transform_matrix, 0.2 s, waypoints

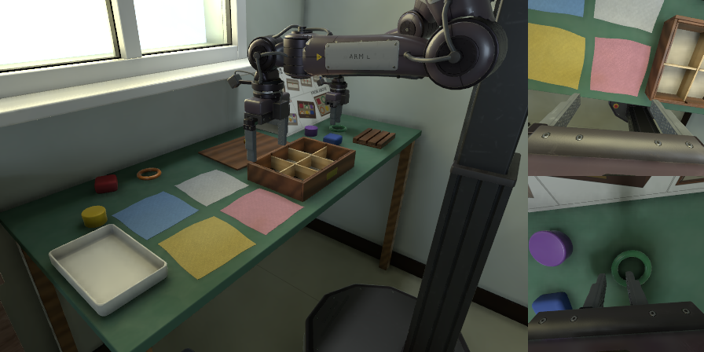R 446 -449 47, -1 0 -100, -7 -100 0, 30. L 308 220 180, 0 0 -100, 0 -100 0, 110. Base. Camera -126 826 482, 53 -72 -45, -81 -59 0
right matrix: 0.997 -0.074 -0.007 0.446 -0.074 -0.997 0.005 -0.449 -0.007 -0.004 -1.000 0.047; gripper: 0.030
left matrix: 1.000 0.000 -0.002 0.308 0.000 -1.000 0.001 0.220 -0.002 -0.001 -1.000 0.180; gripper: 0.110
base: 0.000 0.000 0.000

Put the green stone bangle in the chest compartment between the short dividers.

right matrix: 0.997 -0.076 -0.002 0.446 -0.076 -0.997 -0.006 -0.449 -0.001 0.006 -1.000 0.022
left matrix: 1.000 0.000 -0.001 0.308 0.000 -1.000 0.000 0.220 -0.001 0.000 -1.000 0.180
